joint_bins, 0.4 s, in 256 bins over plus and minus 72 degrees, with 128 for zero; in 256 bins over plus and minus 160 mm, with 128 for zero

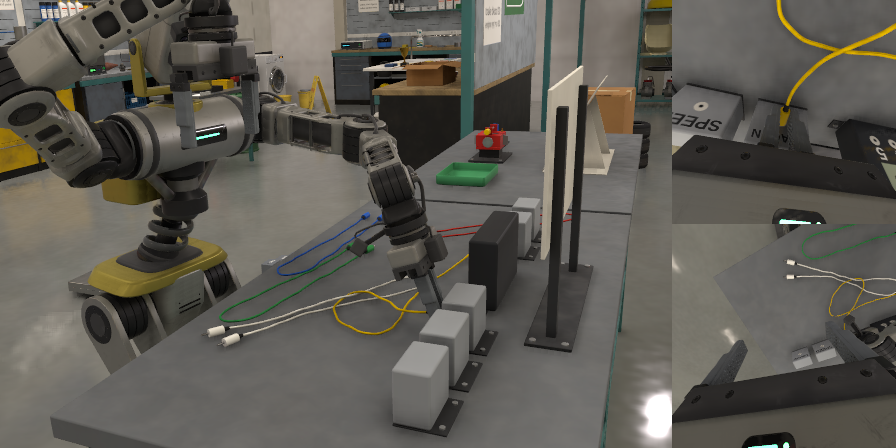R joints 129 46 -91 91 119 -115 51, 397 -236 353, 0 0 -100, 0 100 0, 110. L joints 85 -1 -91 51 68 -77 67, 606 -8 47, 34 6 -94, -19 98 0, 12. Torso joints 389. Base. Camera 1069 -899 491, -57 77 -29, 81 58 -4

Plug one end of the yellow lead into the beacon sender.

128 128 128 128 128 128 128 255 128 128 128 128 128 128 129 63 128 128 128 128
